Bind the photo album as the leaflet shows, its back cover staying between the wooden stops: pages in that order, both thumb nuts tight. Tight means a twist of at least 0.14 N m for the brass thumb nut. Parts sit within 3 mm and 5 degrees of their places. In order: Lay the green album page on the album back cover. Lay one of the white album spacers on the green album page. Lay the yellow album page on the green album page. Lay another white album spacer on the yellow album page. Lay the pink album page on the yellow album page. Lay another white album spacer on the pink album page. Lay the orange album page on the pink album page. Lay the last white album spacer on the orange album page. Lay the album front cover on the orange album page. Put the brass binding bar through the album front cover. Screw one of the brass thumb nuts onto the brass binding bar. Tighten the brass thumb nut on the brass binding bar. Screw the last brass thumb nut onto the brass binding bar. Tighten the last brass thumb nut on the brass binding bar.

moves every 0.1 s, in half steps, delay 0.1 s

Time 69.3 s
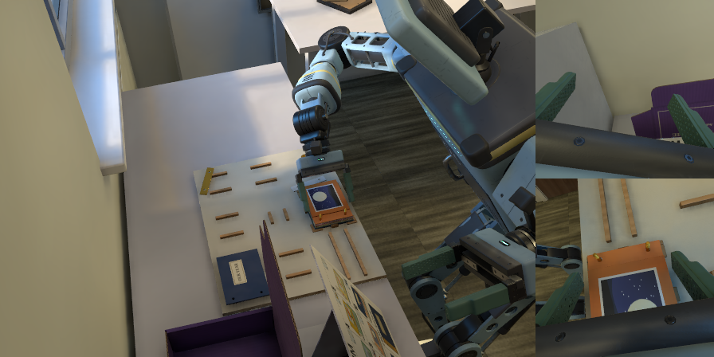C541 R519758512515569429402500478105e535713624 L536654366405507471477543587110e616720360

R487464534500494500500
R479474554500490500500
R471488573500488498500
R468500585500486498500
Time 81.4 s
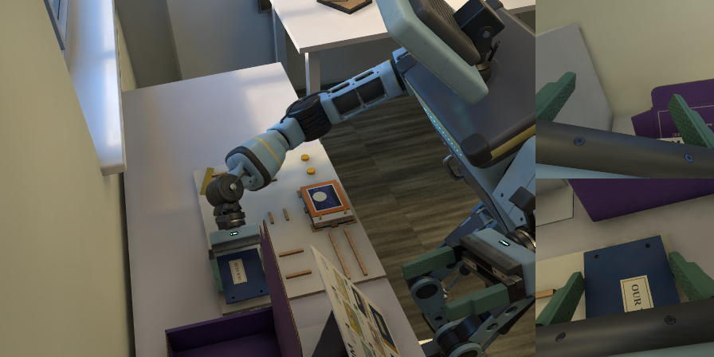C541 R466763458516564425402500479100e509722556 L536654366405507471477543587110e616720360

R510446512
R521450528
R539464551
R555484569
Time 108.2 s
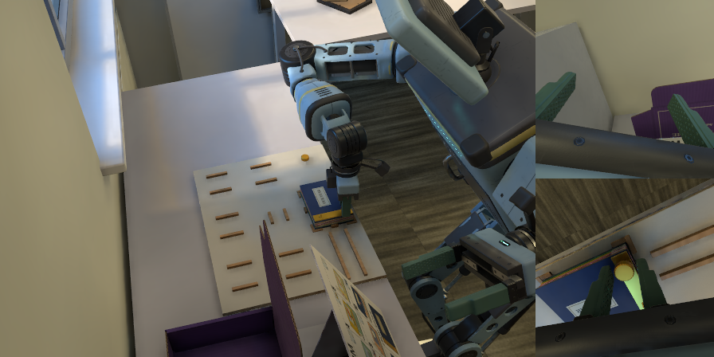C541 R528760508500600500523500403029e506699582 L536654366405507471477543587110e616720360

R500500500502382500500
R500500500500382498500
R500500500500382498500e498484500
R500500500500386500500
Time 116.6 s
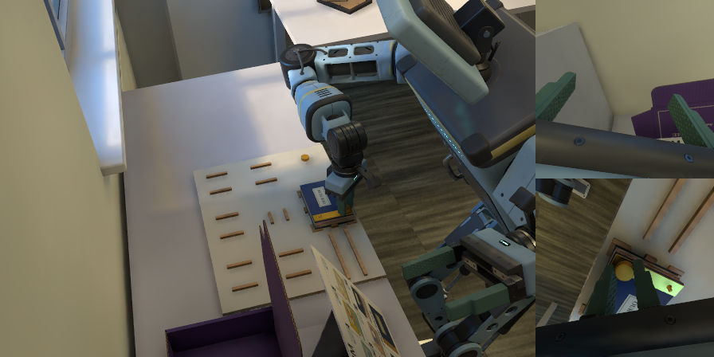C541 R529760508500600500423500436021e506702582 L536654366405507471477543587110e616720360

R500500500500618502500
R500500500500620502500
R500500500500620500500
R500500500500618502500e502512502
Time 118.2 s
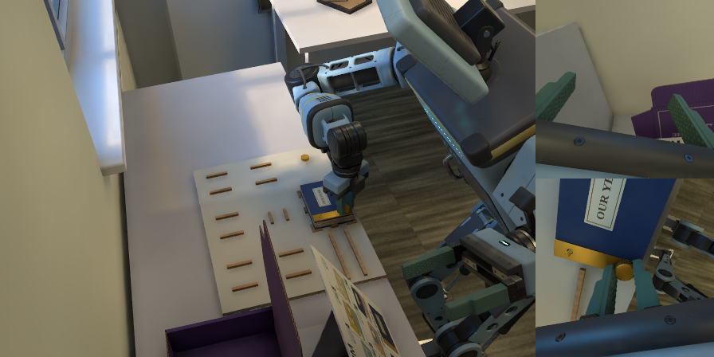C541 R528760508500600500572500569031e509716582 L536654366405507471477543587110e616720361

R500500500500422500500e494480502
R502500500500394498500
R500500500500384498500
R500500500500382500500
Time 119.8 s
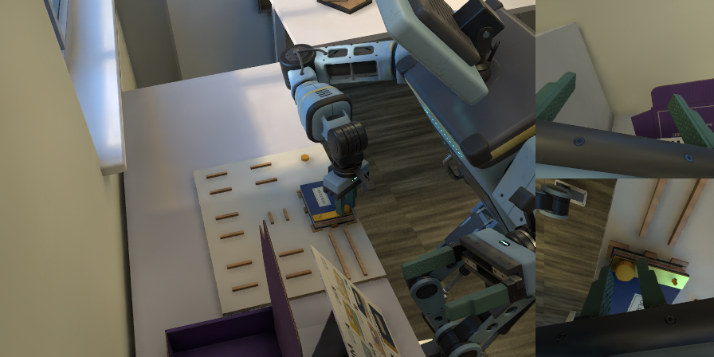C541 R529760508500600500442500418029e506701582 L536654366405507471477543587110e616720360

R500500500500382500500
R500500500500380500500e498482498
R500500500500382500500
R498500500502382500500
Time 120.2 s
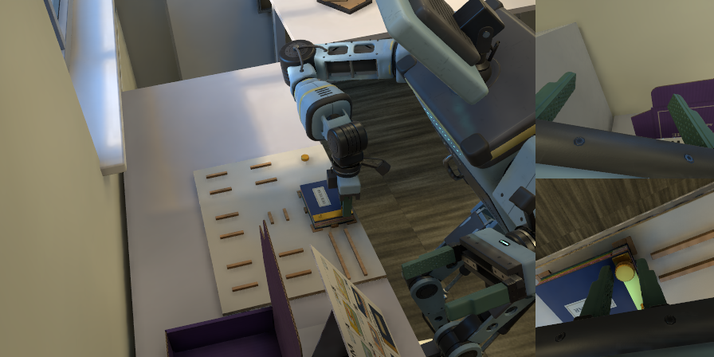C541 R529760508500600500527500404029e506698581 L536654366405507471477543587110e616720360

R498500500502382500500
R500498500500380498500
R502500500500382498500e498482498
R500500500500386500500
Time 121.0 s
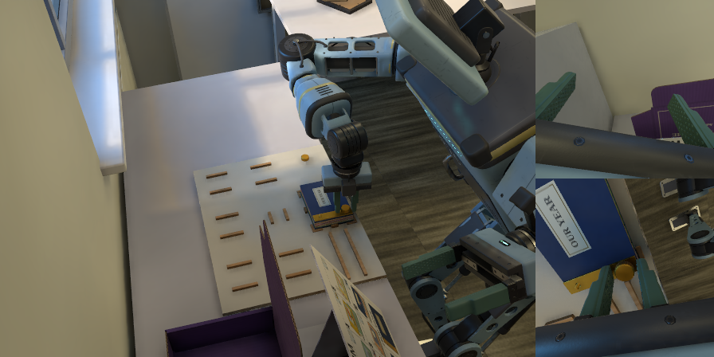C541 R529760508500600500600500509029e505694581 L536654366405507471477543587110e616720360

hold
hold
R498500500500524500471
R498500500500552500500
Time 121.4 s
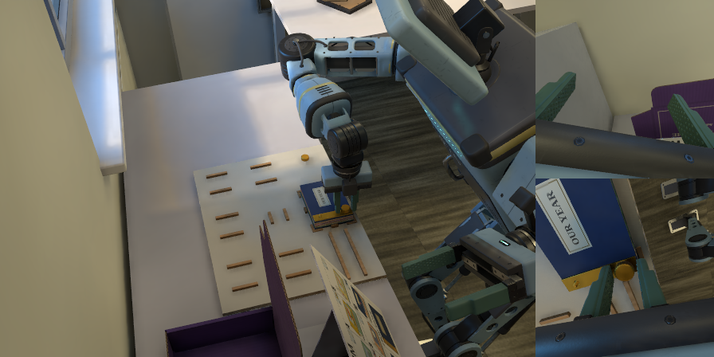C541 R529760508500600500600500503026e505694581 L536654366405507471477543587110e616720360

R500502500500582500500e500504502
R500502500500606500500
R500502500500616500500
R500502500500620502500
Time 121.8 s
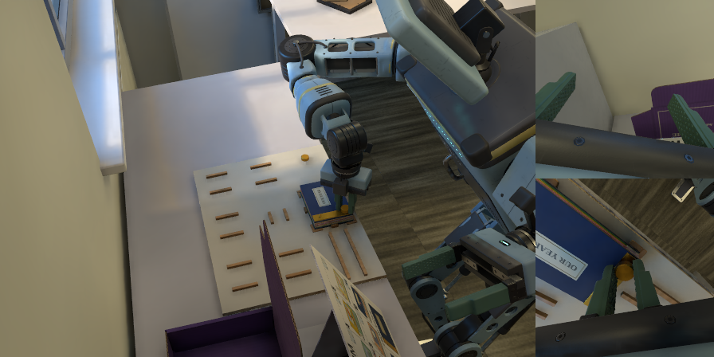C541 R529760508500600500578500437021e505696581 L536654366405507471477543587110e616720360

R500502500500618502500
R500502500500618502500e500508502
R500500500500620500500
R500500500498620500500
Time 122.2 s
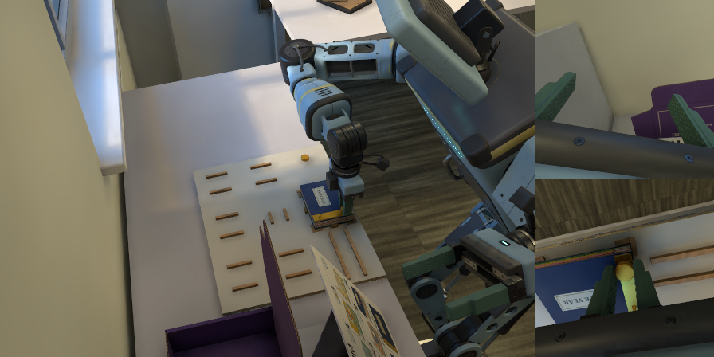C541 R528760508500600500501500400021e505699581 L536654366405507471477543587110e616720360

R500500500498618502500
R500500500500618502500
R500500500500618500500e502510502
R500500500500620500500
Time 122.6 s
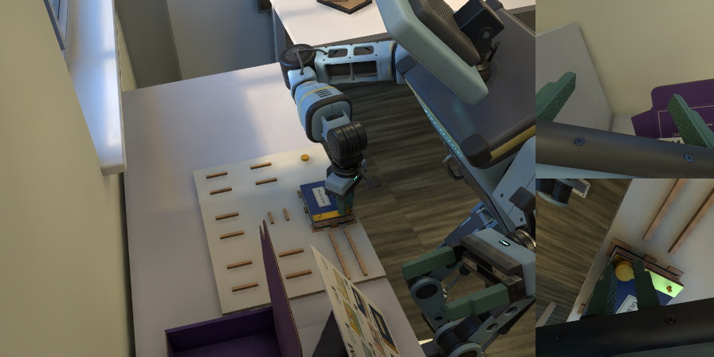C541 R528760508500600500424500436021e506702582 L536654366405507471477543587110e616720360

R500500500500618502500
R500500500500618502500
R500500500500618502500e502514502
R500500500500620502500
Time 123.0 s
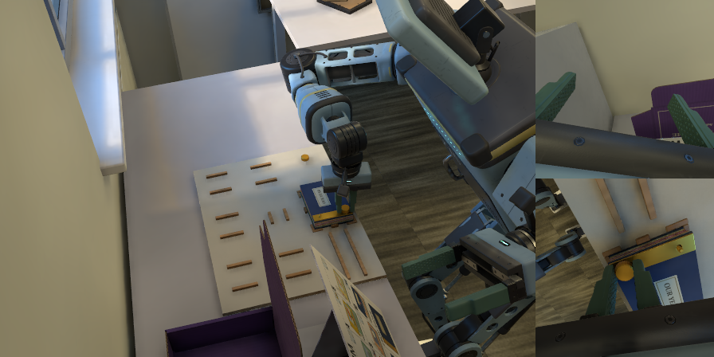C541 R528760508500600500402500517021e507706582 L536654366405507471477543587110e616720360

R500500500500620502500
R500500500500618502500e504518500
R500500500500618502500
R500500500500620500500e504514502
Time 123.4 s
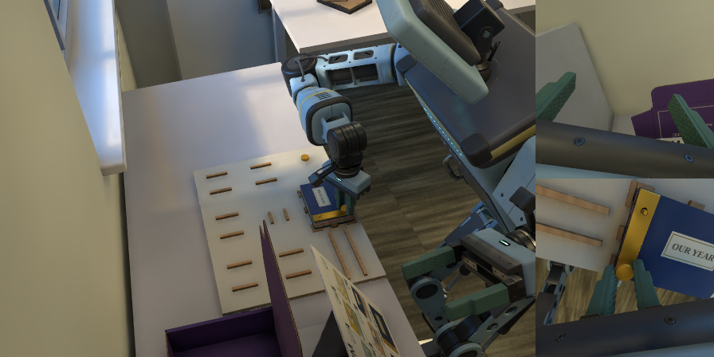C541 R528760508500600500451500587021e508710582 L536654366405507471477543587110e616720360

R502500500500618500500
R502500500500618502500
R502500500500620502500
R500500500500614500500e504516500
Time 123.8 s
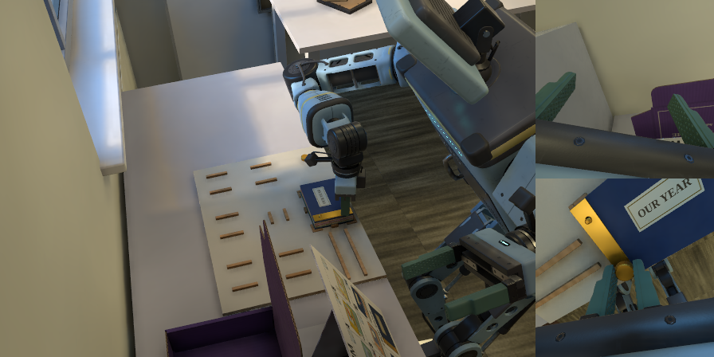C541 R528760508500600500536500593021e509714582 L536654366405507471477543587110e616720361

R500500500500592500500
R500500500500562500510
R500500500500512500509
R500500500500464500500
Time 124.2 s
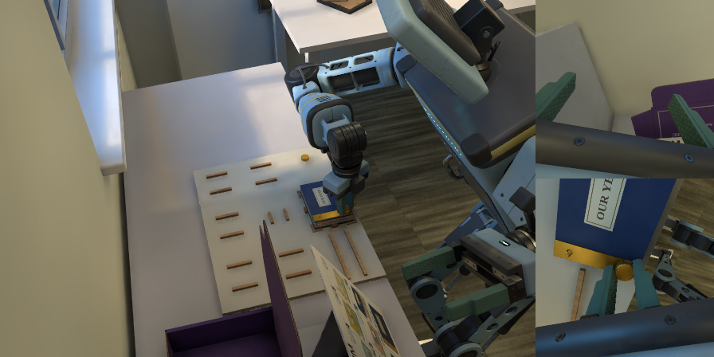C541 R528760508500600500572500569031e509716582 L536654366405507471477543587110e616720360

R500500500500422500500
R500500500500396498500e494478502
R500500500500384498500
R500500500500382500500
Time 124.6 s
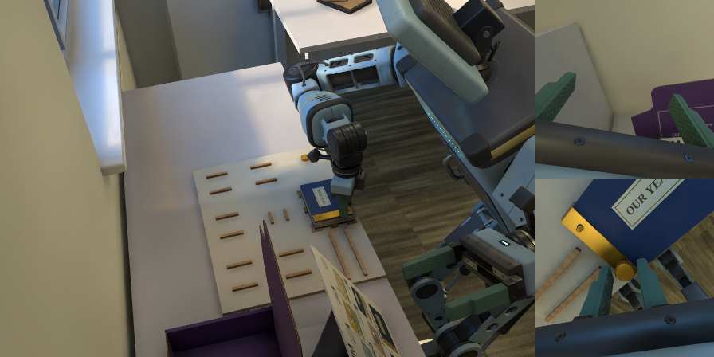C541 R528760508500600500511500599030e508712582 L536654366405507471477543587110e616720360

R500500500500382500500
R500500500500380500500e494478502
R500500500500380498500
R500500502500382498500
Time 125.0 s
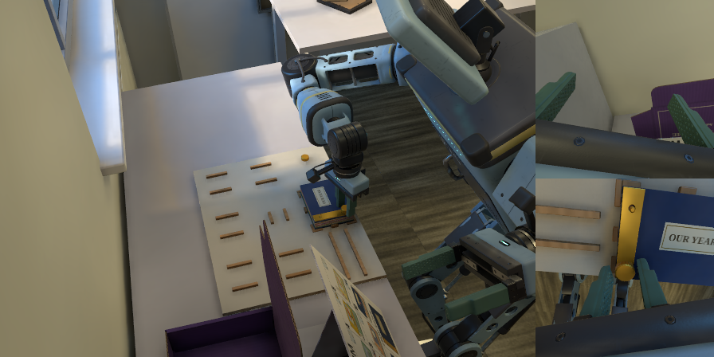C541 R529760508500600500430500572030e507708582 L536654366405507471477543587110e616720360

R498500500500382498500
R500500500500380500500e496480500
R500500500500380500500
R500498500500382498500
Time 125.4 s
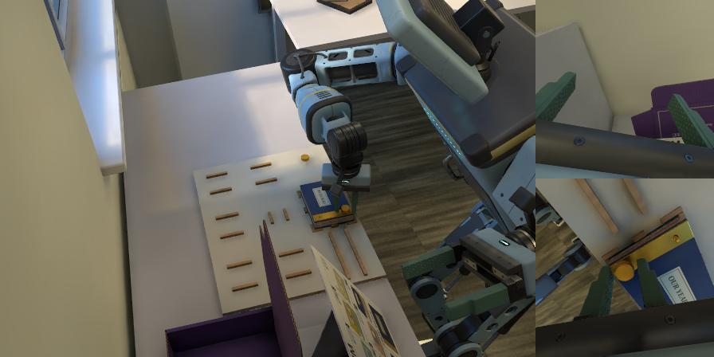C541 R529760508500600500400500492030e507705582 L536654366405507471477543587110e616720360

R500500500500382498500
R500500500500382500500e496478500
R500500500500380500500
R500498500500380498500
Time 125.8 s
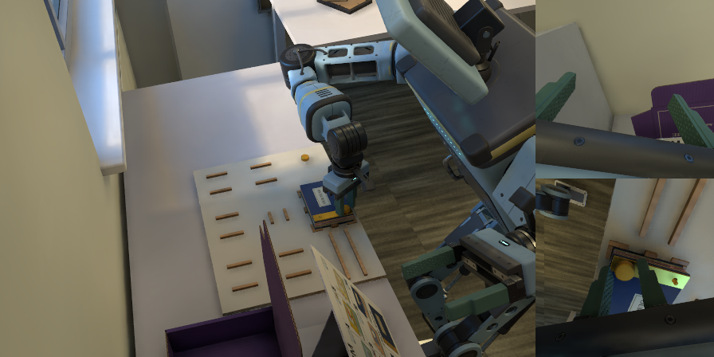C541 R528760508500600500442500418030e506701582 L536654366405507471477543587110e616720360

R500500500502382498500
R498500500500382500500
R500500498500380500500e498484496
R500500500500382500500
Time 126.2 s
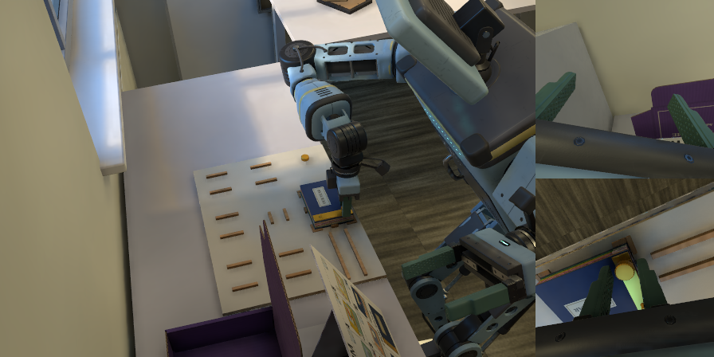C541 R528760508500600500526500403030e506698581 L536654366405507471477543587110e616720360

R500500500502382498500
R500500500502382498500
R500500500500382500500e498482498
R500500500500386500500
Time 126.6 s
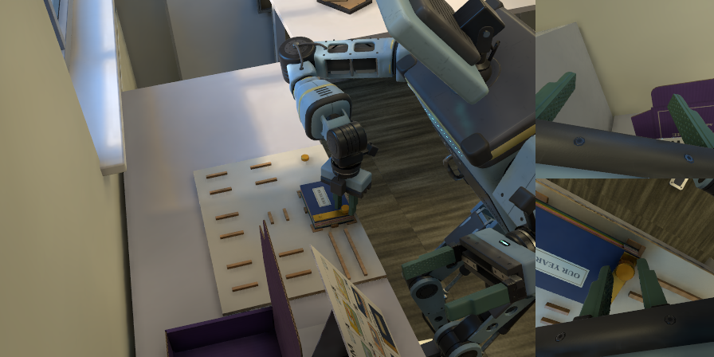C541 R529760508500600500591500458030e505696581 L536654366405507471477543587110e616720360

R500500500500406500500
R500500500500434498500
R500500500500464500500
hold
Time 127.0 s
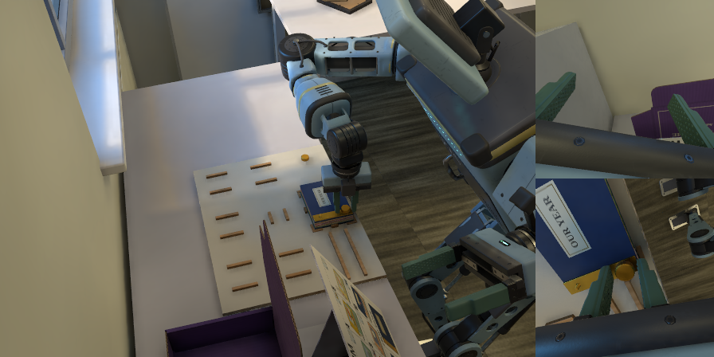C541 R528760508500600500600500509030e505694581 L536654366405507471477543587110e616720360

R500500500
hold
R500500500500504500471
R500500500500524500500
R500500500500548500500
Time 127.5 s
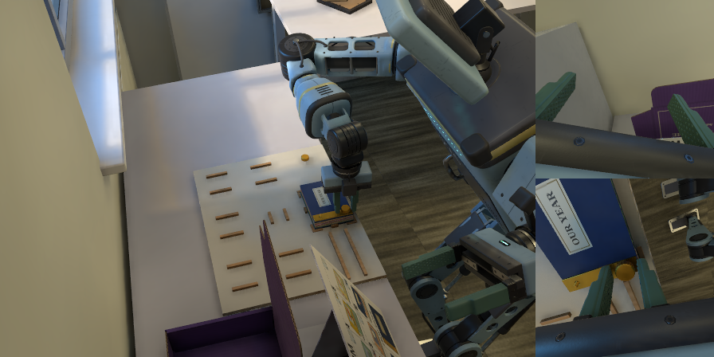C541 R529760508500600500600500506022e505694581 L536654366405507471477543587110e616720360

R500500500500578500500e500504500
R500500500500600500500
R500500500500608500500
R500500500500610500500
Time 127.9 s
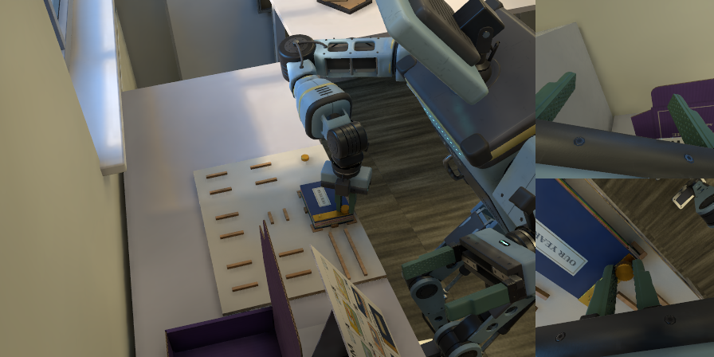C541 R529760508500600500585500448020e505696581 L536654366405507471477543587110e616720360

R500500500500612502500e500510504
R500500500500612502500
R500500500500612502500
R500500500500612500500e502510502
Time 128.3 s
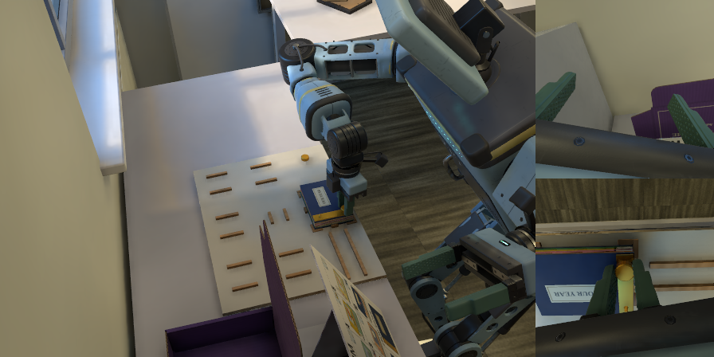C541 R529760508500600500520500402020e506699581 L536654366405507471477543587110e616720360

R500500500498610500500
R500500500498610502500
R500500500500612502500
R500500500500612500500e502512500
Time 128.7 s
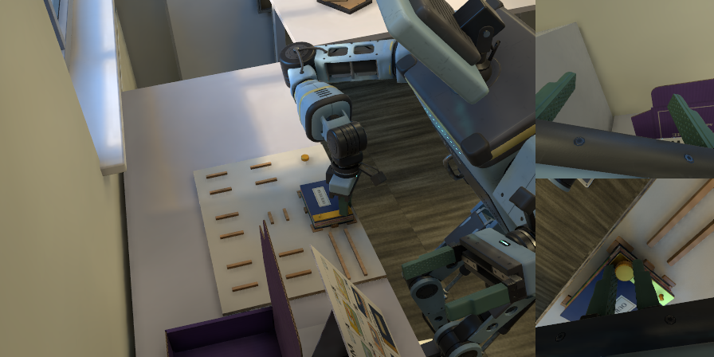C541 R528760508500600500442500418020e506702582 L536654366405507471477543587110e616720361

R500500500500612500500
R500500500500610500500
R500500500500612502500
R500500500500612502500e502512500
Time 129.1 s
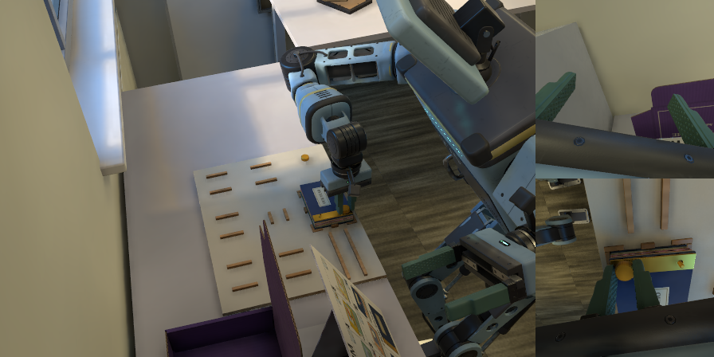C541 R528760508500600500401500486020e507706582 L536654366405507471477543587110e616720361

R500500500500612502500
R500500500500612502500
R502500500500610502500e502514500
R502500500500612500500
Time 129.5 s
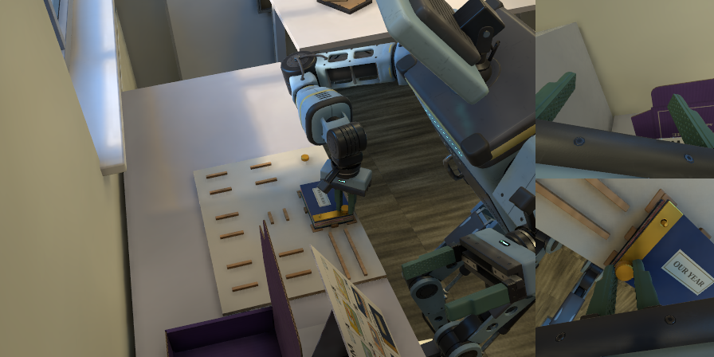C541 R528760508500600500422500563021e507708582 L536654366405507471477543587110e616720360

R500500500500614500500
R500500500500614500500
R500500500500612502500e504514500
R500502500500606502500
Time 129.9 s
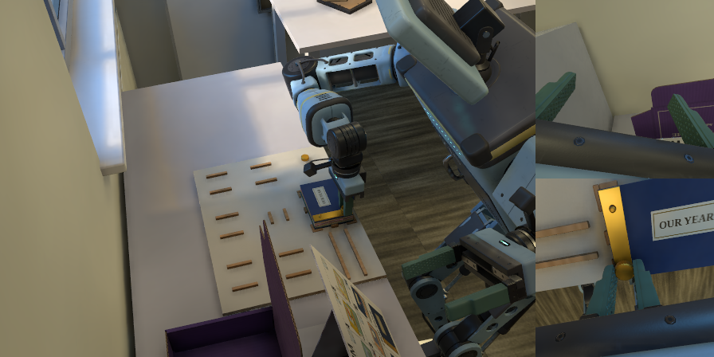C541 R529760508500600500494500600021e508712582 L536654366405507471477543587110e616720360

R500502500500590502500
R500500500500566500500
R500500500500536500500
hold
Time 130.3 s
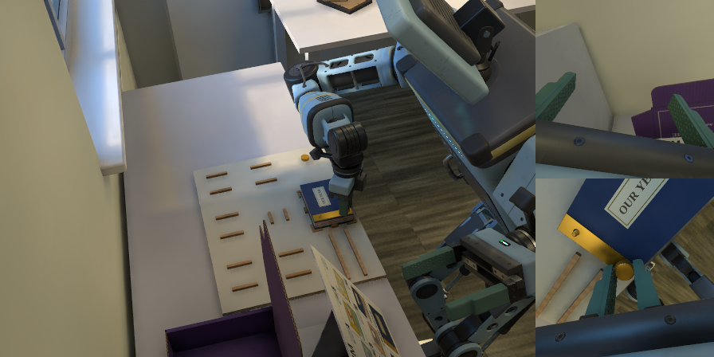C541 R528760508500600500550500587021e509715582 L536654366405507471477543587110e616720361

R500500500500502500500
hold
R500500500500504500500
R500500500500522500500
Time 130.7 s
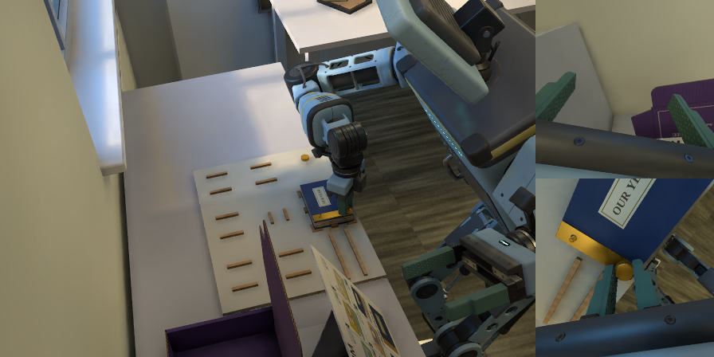C541 R528760508500600500552500585020e509715582 L536654366405507471477543587110e616720361

R500500500500540500500e500502500
R500500500500550500500
R500500502500550500500
R502500500500534500500
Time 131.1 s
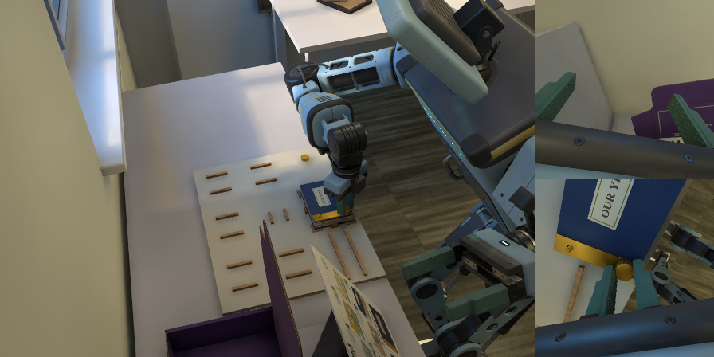C541 R528760508500600500574500567021e509716582 L536654366405507471477543587110e616720360

hold
hold
hold
R500500502500500500513
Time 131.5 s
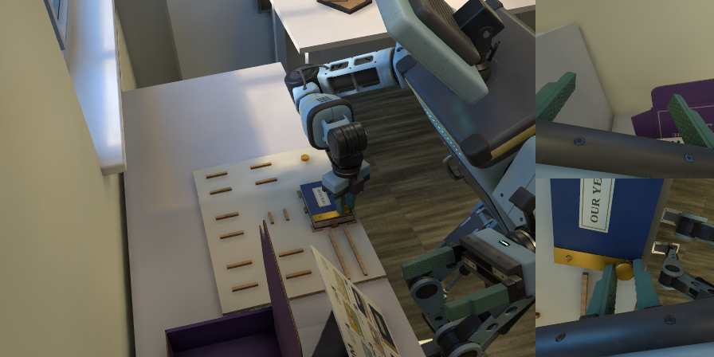C541 R528760508500600500581500559021e510717582 L536654366405507471477543587110e616720360

hold
hold
hold
R500496500
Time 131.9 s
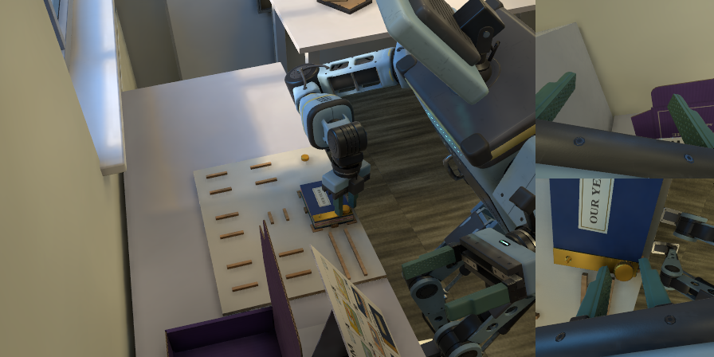C541 R528760508500600500581500559034e510717582 L536654366405507471477543587110e616720360

R500490500
R496480506500494500505
R486472518500486500500
R471476537500472498504
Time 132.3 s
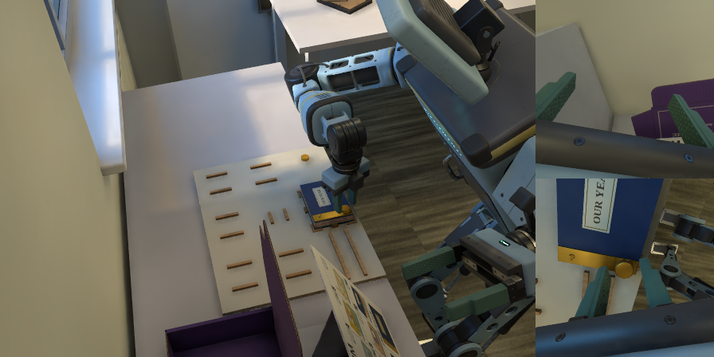C541 R527756510500600500578500563039e509714584 L536654366405507471477543587110e616720360

R459486559500458498500
R451494577500448500500
R450502589500444500500
R452504595500440500500e550470599
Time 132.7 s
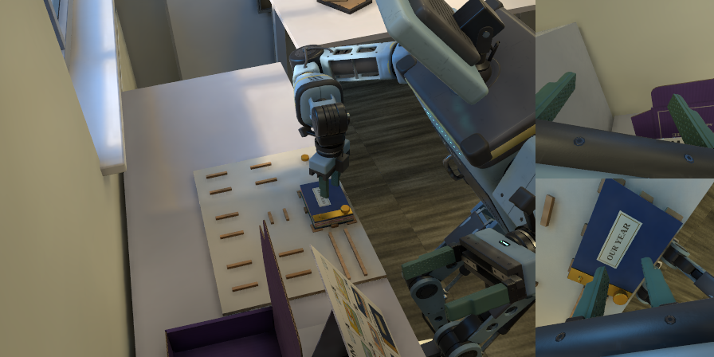C541 R517754525500600500551500586040e515709602 L536654366405507471477543587110e616720360

R458504601500440500500
R466504603500440500500
R474506604500440500500
R480504602500440500500
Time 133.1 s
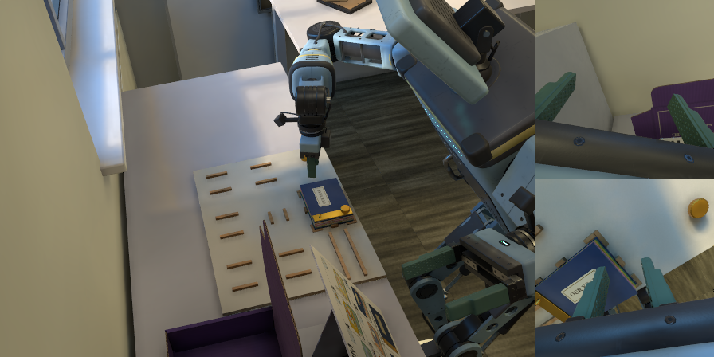C541 R510755547500600499509501600040e530703621 L536654366405507471477543587110e616720361

R484504602502442500500
R488504588502448500500
R491504568500458500500
R491502544500472500500
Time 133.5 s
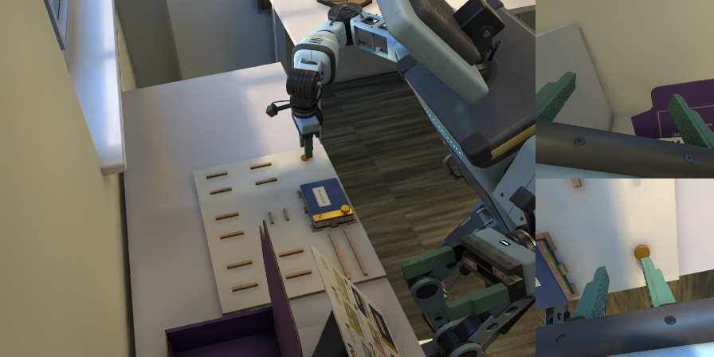C541 R507756565500600500472500596040e544699633 L536654366405507471477543587110e616720361

R494500522500486500500
R498500506
hold
hold
R500506500
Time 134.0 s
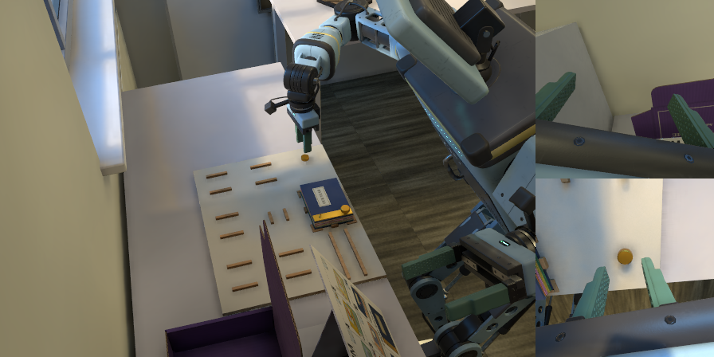C541 R506756568500600500466500594040e546698634 L536654366405507471477543587110e616720361

R500514500
R500524500
R500532500
R502536500
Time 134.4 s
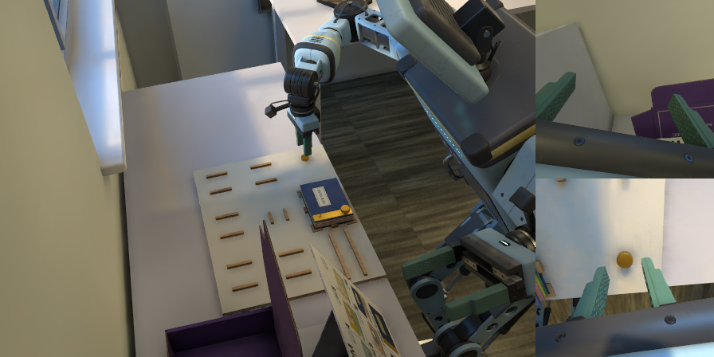C541 R506761568500600500466500594040e546699634 L536654366405507471477543587110e616720361

R502534500
R500526500
R500520500
R500514500
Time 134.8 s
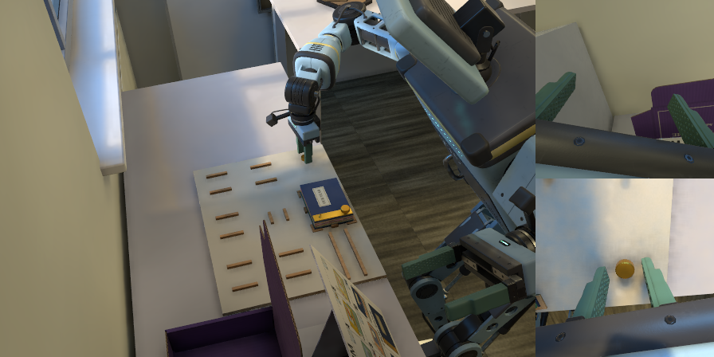C541 R507767568500600500466500594040e546701634 L536654366405507471477543587110e616720361

R500508500500500500460
hold
hold
hold
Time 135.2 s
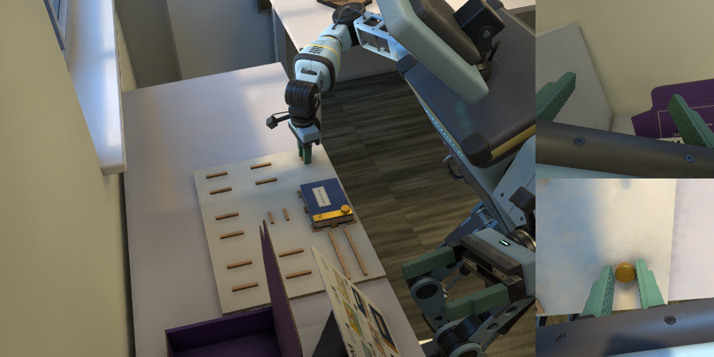C541 R506768568500600500466500594022e545701634 L536654366405507471477543587110e616720361

hold
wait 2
R500496500
R500488500
R500472500
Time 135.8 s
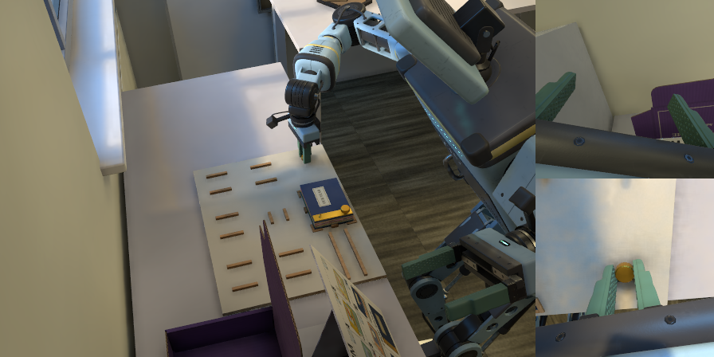C541 R507767568500600500466500594021e546701634 L536654366405507471477543587110e616720361

R500456498500498500500
R500446494500490500500
R500446488500478498500e488486494
R500462476500458498500e476490486
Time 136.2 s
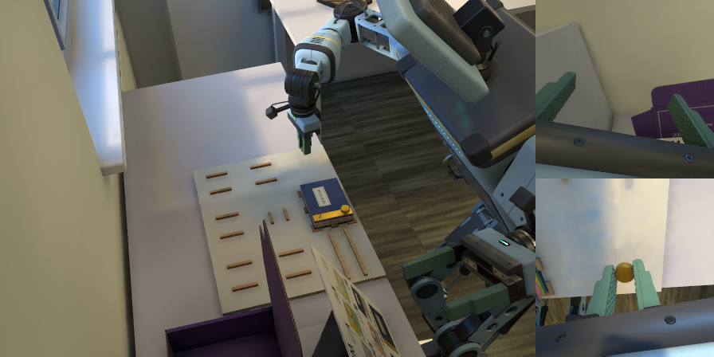C541 R507757567500600500459500591021e545698634 L536654366405507471477543587110e616720361

R503480466500442500500
R503494460500432500500
R503498456500428500500
R503502456500426500500
